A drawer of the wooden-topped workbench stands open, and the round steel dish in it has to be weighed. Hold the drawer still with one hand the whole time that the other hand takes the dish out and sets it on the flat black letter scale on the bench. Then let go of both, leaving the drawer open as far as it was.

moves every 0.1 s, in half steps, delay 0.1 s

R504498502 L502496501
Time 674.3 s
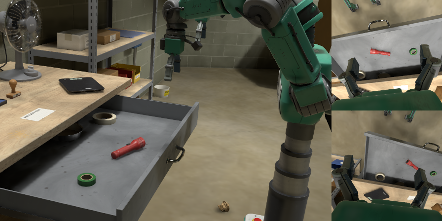C520 R542570669500600500476500403116e616511710 L512587573500600500476500403116e570518512

B501500504
B503499513
B506498527
L502498501 B508498541
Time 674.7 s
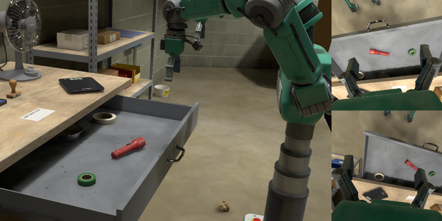C520 R540570667500600500479500402116e614511710 L513587570500600500479500402116e571518511

B511497553
B513497563
B515496571
B516497576
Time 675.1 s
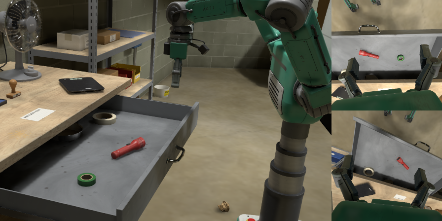C520 R528570652500600500494500400116e596511707 L516587552500600500494500400116e582518504

B517496578
B517496578
B516496575
B515497569
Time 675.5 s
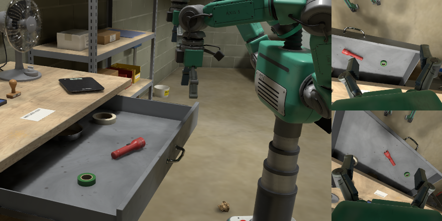C520 R515570627500600500517500401116e569511697 L526587528500600500517500401116e601518496

R504496502 B513497561
B511497551
B508498539
B505499526
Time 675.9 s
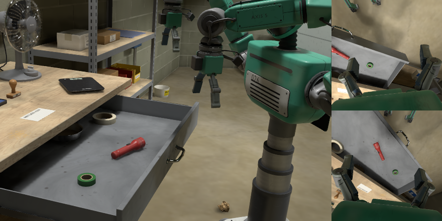C520 R509570607500600501533500406116e550511684 L536587511500600500533500406116e617518492

B502499512
hold
hold
hold
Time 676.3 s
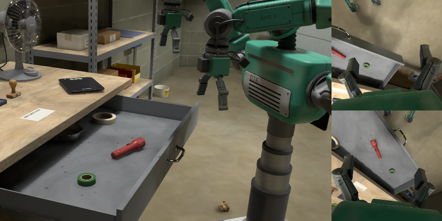C520 R508570603500600500536500407116e545511680 L539587508500600500536500407116e621518492

hold
hold
R488516507505494504460 L499510521503494499460
R469536514508488511460 L496524545505486498460
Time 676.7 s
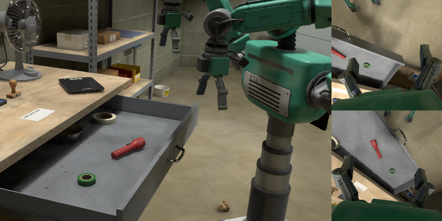C520 R507571604499600501537502407116e545512680 L539588510500600501537501407116e620518492

R448560520515482516460 L491540569509476500460
R438572523517478519460 L489548583512472499500
R434578526519476520460e469522476 L487552591512470499460e455504525
R432578525518474522460e469524476 L489554592512470497460
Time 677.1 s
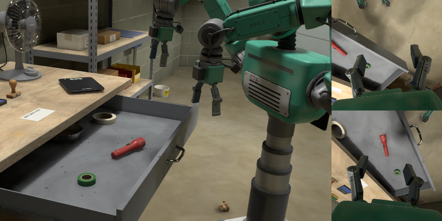C520 R497583607488599510548515413076e542513677 L536596523501600507552505415079e616517496

R432580525518474522460e471524473 L489554592514468498460
R432578525520474523460e475524468 L489554592513468500460
R433578523520474523483e474526465 L490552590513470500460
R433578523520474523500e474528463 L490554590513470500478
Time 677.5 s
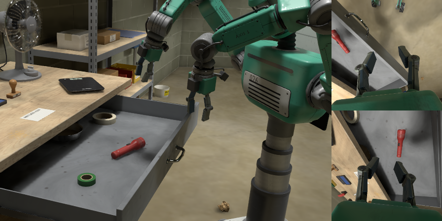C520 R482600612470593520559534427036e537518672 L533608542500599516570511429038e606518503

R431578522518474522500e472530462 L488554590513468500500
R431578522518474522500e473534460 L488556590513468500500
R434576522517474524500e474538457 L488560585513470500500
R434578522519474525500e473544454 L490568580514470498500
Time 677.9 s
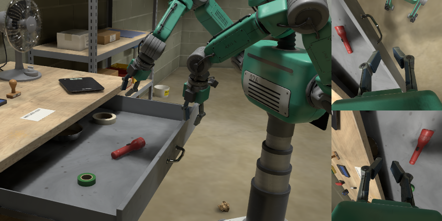C520 R467617616453584525564553444021e531524665 L531621560496597524584516448029e596519512

R434578522520474523500e471548450 L492576567514468498500
R432578521520474523500e469556449 L494584555513468500500
R436578518518474522500e469562449 L497592539514470502500
R440580518518476522500e468572451 L500596527513472504500
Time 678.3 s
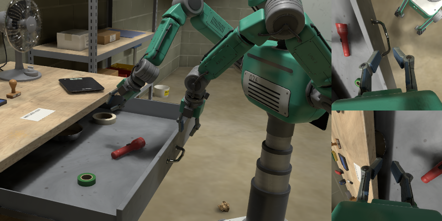C520 R452636621434570525563571468021e525536653 L528640574490594532594519472029e582528522

R443578517516476521500e467576458 L503592521513480515500
R448578515515480520500e467582466 L504586524509486522500
R458568513507488512500 L501570525507492519500
R466556510 L495558524502498510500
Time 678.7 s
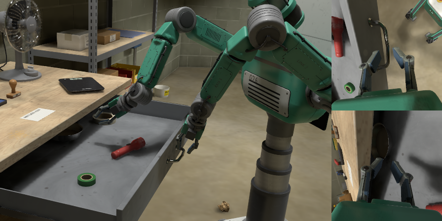C520 R441653624423559522557580483021e518551646 L529659579477590537594531484029e573537528

R474540508 L491542518500500504500
R484530506 L494530513
R494514504 L497512505
R500500500
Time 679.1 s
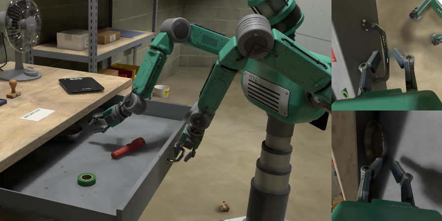C520 R436660626422559522557581483021e516558646 L527666582475590537593532484029e569542531

L503496499
hold
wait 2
L503496499
R505494498 L504494497
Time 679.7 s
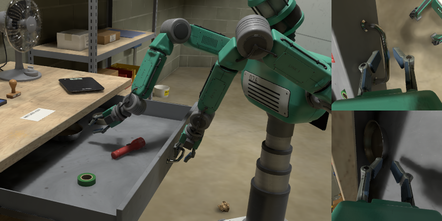C520 R436660625422559522557581483021e516558646 L527666582475590537593532484029e569543532

hold
hold
hold
R488504503501498503500 L504498500500500500471
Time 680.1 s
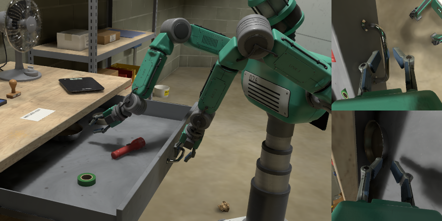C520 R436660625422559522557581483021e516558646 L527665582475589537593532484029e569542531

R471512508503498504500 L507500499
R459518511
R457518510501500503500
R462518510
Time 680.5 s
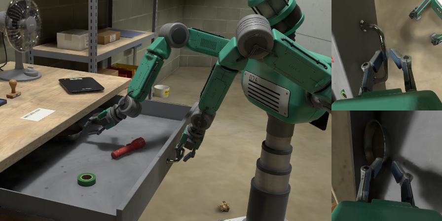C520 R428664627421558522555582485021e513565646 L527666582475590537593532484008e569543532

R466516510501500498500
R474514508498500495500
R482514505497500492500
R489514504496498489500
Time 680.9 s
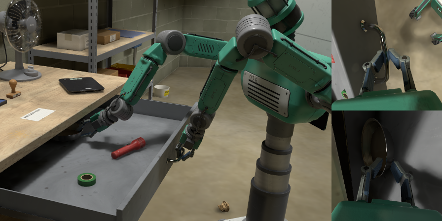C520 R423668629423560522557580484021e512570647 L527666582475590537593532483008e569543531

R490510502497498492500
R497504501498500495500
R502500501
hold
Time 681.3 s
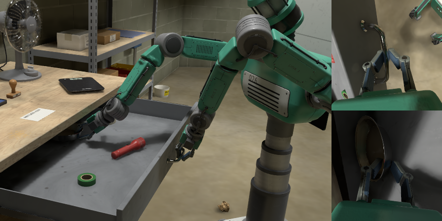C520 R421671629426564521562577483021e510573649 L527666582475590537593533483008e569543531

hold
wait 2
R503494499499500502479
hold
hold
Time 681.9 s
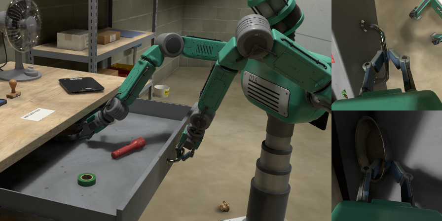C520 R420670629426564521562577483021e510573649 L527666582475590537593533483008e569543531

hold
hold
hold
hold
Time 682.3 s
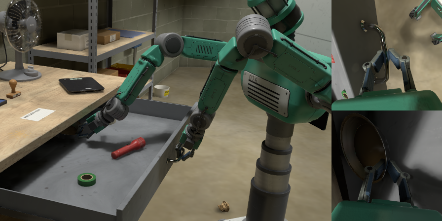C520 R420671629426564520562576482004e510573650 L527666582475590537593533483008e569543531

hold
R512490499502500501500
R525488499500500500500
R541484498498500495500e502474510
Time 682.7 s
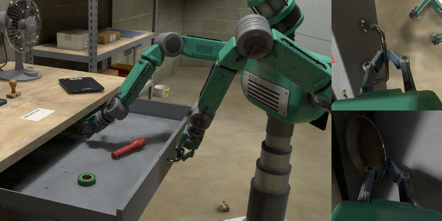C520 R421670629427565521562576483004e510573650 L527666582475590537593532483008e569542531

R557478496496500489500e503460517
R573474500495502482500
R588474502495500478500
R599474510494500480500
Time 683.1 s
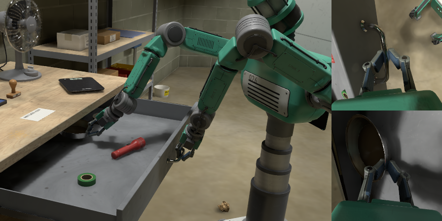C520 R434667629434573519570569480004e511563652 L527666582475590537593533483008e569542531

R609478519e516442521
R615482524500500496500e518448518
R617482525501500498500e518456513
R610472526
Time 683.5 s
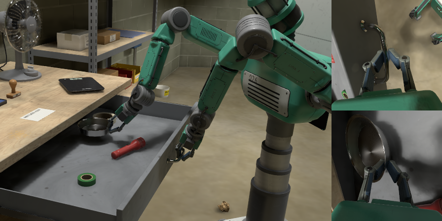C520 R456664633439578516575563479004e515549657 L527666582475590537593533483008e569543531

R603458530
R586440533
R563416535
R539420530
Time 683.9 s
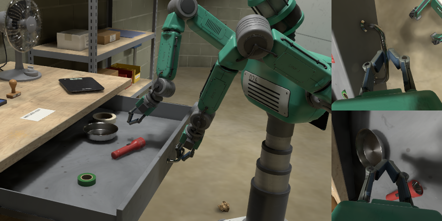C520 R474654640439578516575563479000e522537662 L527666582475590537593533483008e569543531

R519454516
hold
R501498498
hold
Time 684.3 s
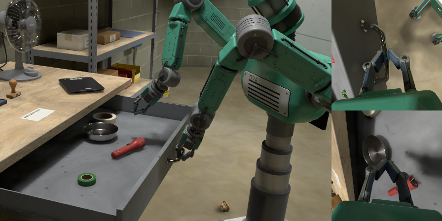C520 R477646643440578517575563479000e528527667 L527666582475590537593533483008e569543531

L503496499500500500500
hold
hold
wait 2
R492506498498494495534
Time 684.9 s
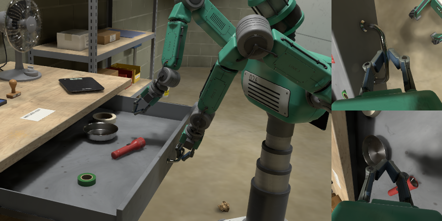C520 R477646643440578517575563479000e528527667 L527666582476590537593532483008e569543531

R478516496498488486500
R462526495497484479500
R454532493497480474500
R452536494496476471500e471536504
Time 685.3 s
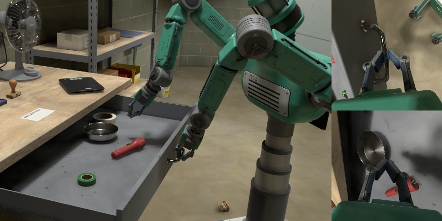C520 R471651642448585511583553485000e526529668 L527666582476590537593532483008e569543531

R451536492494476471500e461548526
R451542492495480478500e451566543
R454548493497486483500e451576543
R472554498500492491500e460568518
